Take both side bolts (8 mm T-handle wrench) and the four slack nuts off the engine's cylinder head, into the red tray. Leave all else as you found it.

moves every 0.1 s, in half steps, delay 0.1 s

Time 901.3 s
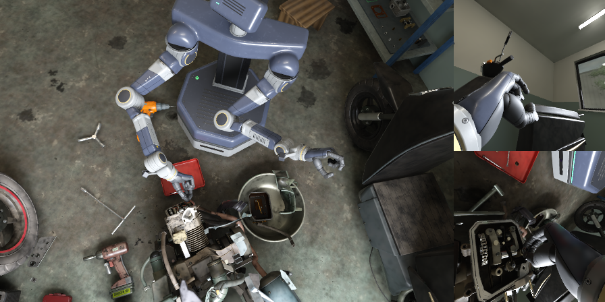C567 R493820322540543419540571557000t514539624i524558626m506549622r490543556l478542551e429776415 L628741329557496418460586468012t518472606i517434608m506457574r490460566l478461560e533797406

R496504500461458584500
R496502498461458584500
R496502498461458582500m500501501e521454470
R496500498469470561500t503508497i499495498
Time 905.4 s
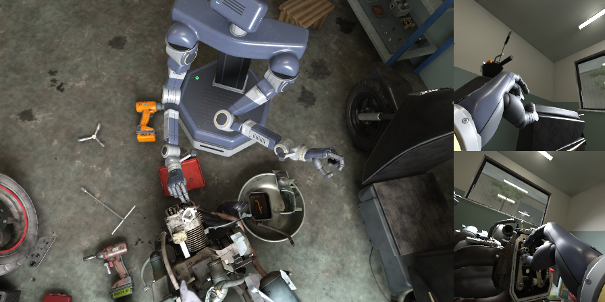C567 R492821321539543419483417448016t515531624i524562625m507562626r490541566l479539560e468823453 L628741329557496418460586468012t518472606i517434608m506457574r490460566l478461560e533796406

R504500502508508485500
R500498500t500505500i500501500m500494500
Rt500501500i500499499m500498499
Rt501507498i499493498m499497498r500500499l500500499
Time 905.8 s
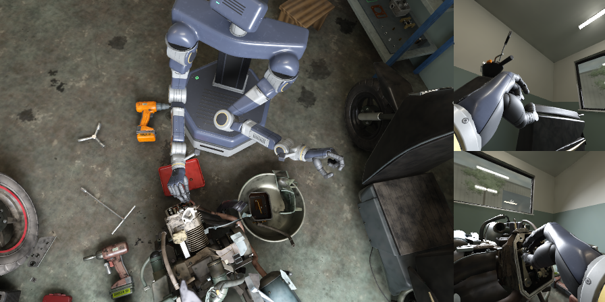C567 R492822322539543419464426443009t514535625i524560626m507557626r490541566l479539560e474824454 L628741329557496418460586468012t518472606i517434608m506457574r490460566l478461560e533796406

Rr500500497l500500498
Rt501507498l500500497
Rr500500497
Rr500500497l500501498
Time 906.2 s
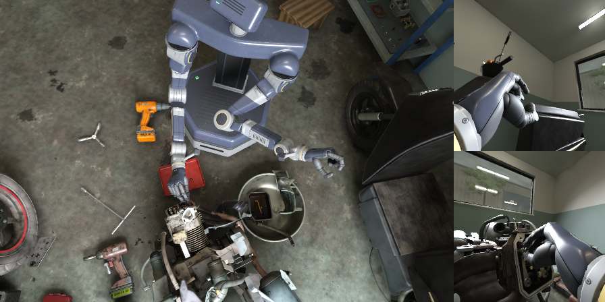C567 R492822322539543419464426444005t514537624i524559626m506555625r490540563l479539557e474824455 L628741329557496418460586468012t518472606i517434608m506457574r490460566l478461560e533796406

Rr500501498
hold
R500498500493494513500i499494498
R500498498482482536500
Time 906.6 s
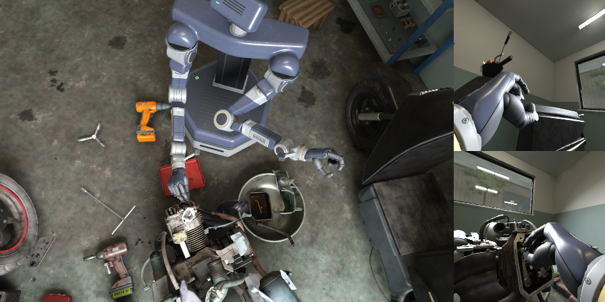C567 R493821322539543419466425444005t514537624i524559626m506555625r490541561l478540556e474824455 L628741329557496418460586468012t518472606i517434608m506457574r490460566l478461560e533796406

R500498498476474550500
R500500500471468559500e441488471
R500500500466460573500
R500500500463456582500t500508497m501501501l500500499
